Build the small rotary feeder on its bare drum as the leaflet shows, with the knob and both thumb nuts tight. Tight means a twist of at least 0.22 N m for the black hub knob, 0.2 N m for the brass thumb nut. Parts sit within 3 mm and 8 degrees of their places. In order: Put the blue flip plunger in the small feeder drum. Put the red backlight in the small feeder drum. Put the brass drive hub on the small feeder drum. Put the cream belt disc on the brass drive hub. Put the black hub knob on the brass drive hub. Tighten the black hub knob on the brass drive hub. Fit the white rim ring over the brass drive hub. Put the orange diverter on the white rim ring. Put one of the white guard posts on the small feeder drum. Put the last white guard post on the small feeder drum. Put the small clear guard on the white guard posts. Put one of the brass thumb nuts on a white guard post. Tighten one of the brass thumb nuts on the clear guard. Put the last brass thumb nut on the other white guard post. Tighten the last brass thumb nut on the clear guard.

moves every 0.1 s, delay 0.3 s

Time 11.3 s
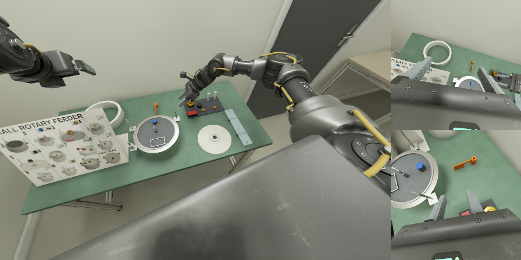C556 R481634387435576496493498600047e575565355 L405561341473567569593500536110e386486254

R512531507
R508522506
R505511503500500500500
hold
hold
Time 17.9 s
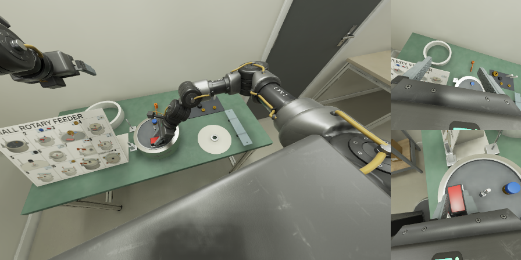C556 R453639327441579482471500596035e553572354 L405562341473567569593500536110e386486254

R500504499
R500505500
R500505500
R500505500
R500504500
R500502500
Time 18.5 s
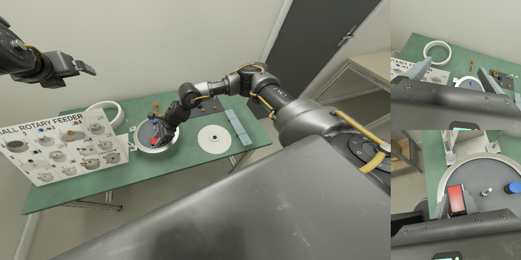C556 R453641327441579482471500596035e553573354 L405562341473567569593500536110e386486254

R500502500500500499500
hold
hold
R500502500500500499512
hold
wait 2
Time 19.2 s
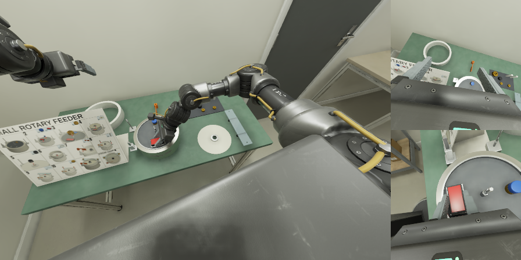C556 R453642327441579482471500596035e553574354 L405562341473567569593500536110e386486254

R500497500
R501487500
R501474500
R500460501
R501454506500502500500
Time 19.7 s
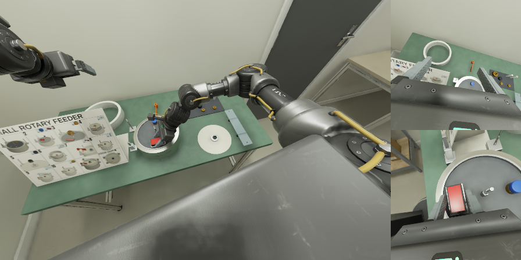C556 R453642327442579482471500596047e552574354 L405562341473567569593500536110e386486254

R505463524500507501500
R509477542500512503512
R511490554500515503500
R512496558501516503500
R512500559501516503500
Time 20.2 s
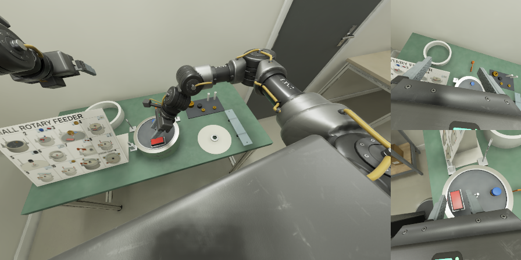C556 R454624332440579485475499597047e555562357 L405562341473567569593500536110e387486254

R512500558501516504500
R514500557501517504500
R518502556501518504500e517502498
R523505553502518504500
R527507551502519504500
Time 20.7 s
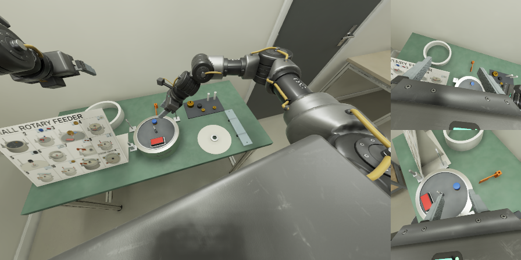C556 R459621361434575503503498600059e567562356 L405562341473567569593500536110e386486254

R532511546501519504500
R536514543501519504500
R537518540501519504500
R535523537501519504500
R528533534501517503500
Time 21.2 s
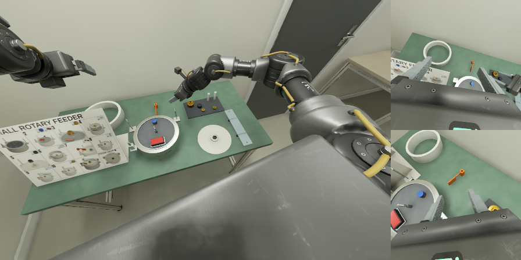C556 R472624389434570527536498593059e577565354 L405562341473567569593500536110e386486254

R521540530501514502500
R514542524501511502500
R510539519501508502500
R506531513501504501500
R504521509
